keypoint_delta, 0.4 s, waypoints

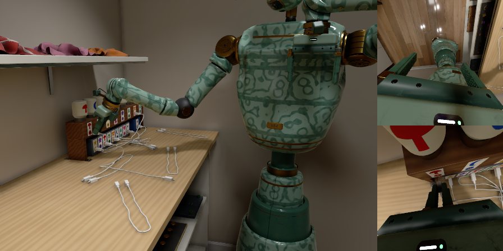R -378 292 1167, -50 86 12, 24 0 97, 11. L 355 54 846, 0 100 0, -83 0 56, 110. Base. Camera 412, 0 22 97, 100 0 0

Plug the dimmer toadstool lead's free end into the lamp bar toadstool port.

R485499504503501510498501489 L500500500
